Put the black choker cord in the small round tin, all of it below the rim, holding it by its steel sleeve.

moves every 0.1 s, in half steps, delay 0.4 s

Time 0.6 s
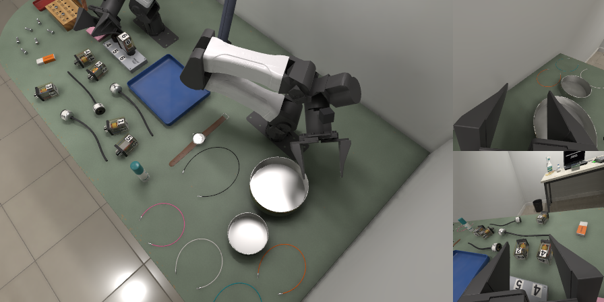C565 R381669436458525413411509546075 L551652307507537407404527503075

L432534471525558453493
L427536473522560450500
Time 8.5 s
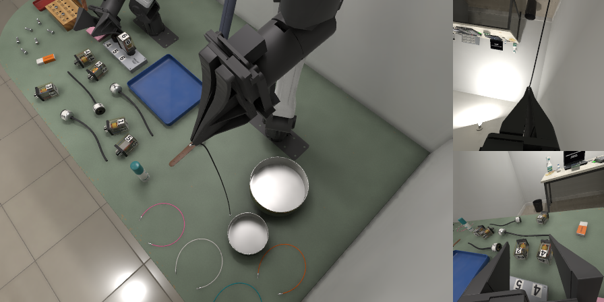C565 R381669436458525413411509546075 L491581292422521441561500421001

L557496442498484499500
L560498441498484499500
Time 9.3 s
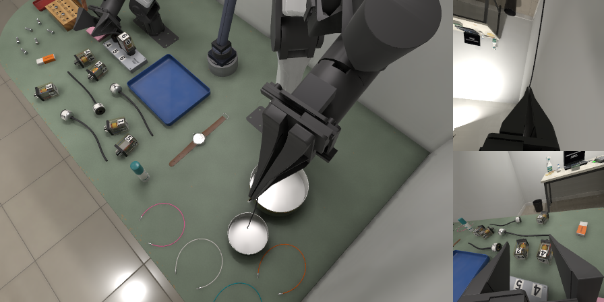C565 R381669436458525413411509546075 L507581276435522428574501433001

hold
hold
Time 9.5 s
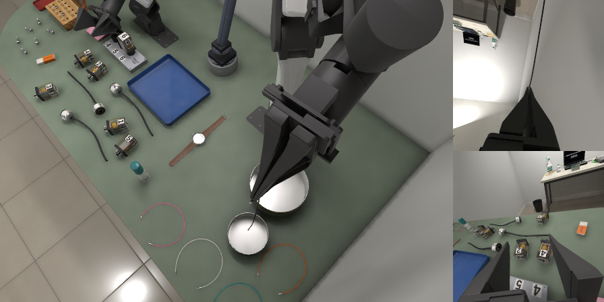C565 R381669436458525413411509546075 L507581276435522428574501433001

hold
hold
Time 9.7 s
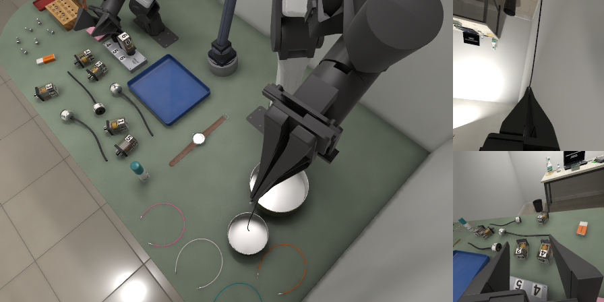C565 R381669436458525413411509546075 L507581276435522428574501433001

hold
hold
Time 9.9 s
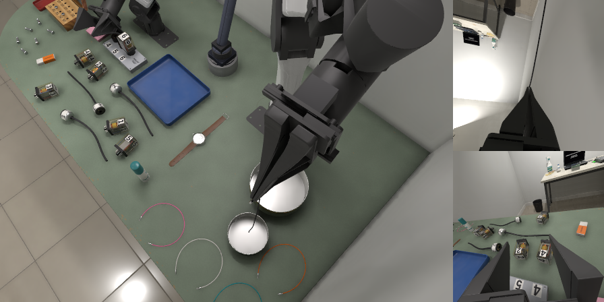C565 R381669436458525413411509546075 L507581276435522428574501433001

hold
hold
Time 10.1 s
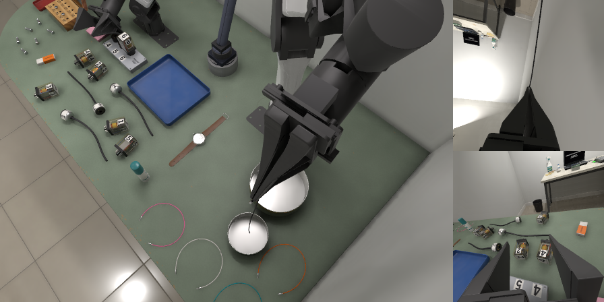C565 R381669436458525413411509546075 L507581276435522428574501433001

hold
hold
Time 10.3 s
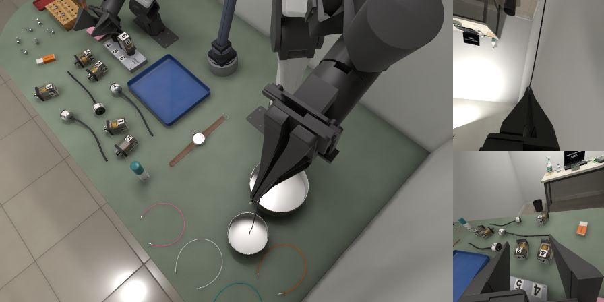C565 R381669436458525413411509546075 L507581276435522428574501433001

hold
hold
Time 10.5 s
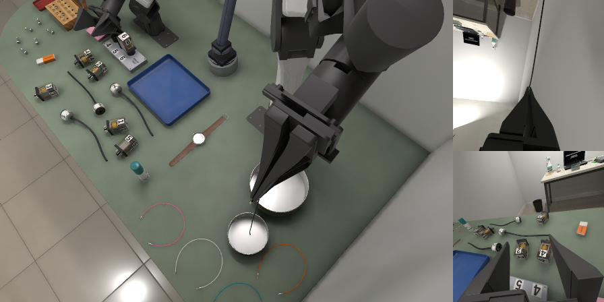C565 R381669436458525413411509546075 L507581276435522428574501433001

hold
hold
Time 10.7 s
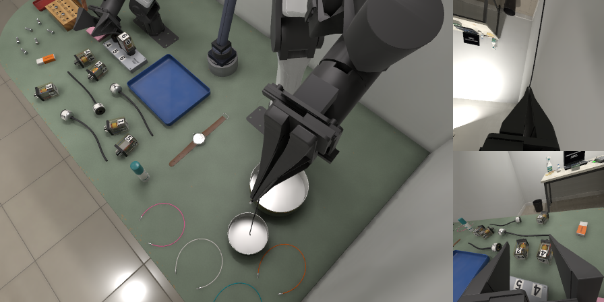C565 R381669436458525413411509546075 L507581276435522428574501433001

hold
hold
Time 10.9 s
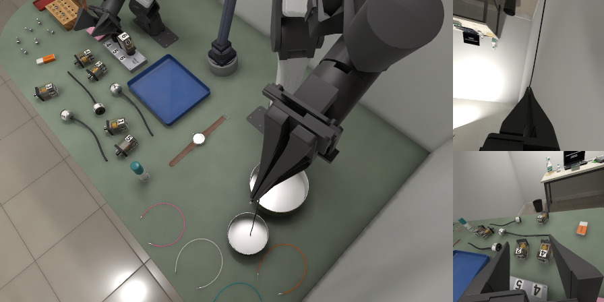C565 R381669436458525413411509546075 L507581276435522428574501433001

hold
hold
